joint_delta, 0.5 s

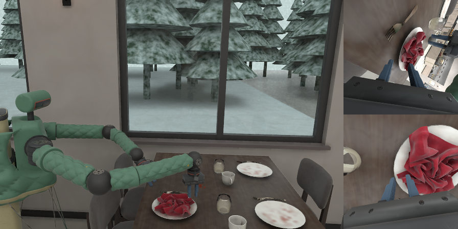R joints 88 73 -84 72 88 -94 -77, 769 -803 81, -1 0 -100, -97 24 1, 28. L joints 86 -11 -92 82 68 -38 112, 640 -567 84, 14 -78 -62, 11 -61 79, 41. Torso joints 476. Camera -31 -1874 843, 51 83 -23, 85 -52 1

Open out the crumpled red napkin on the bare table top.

R495500516451543470598510
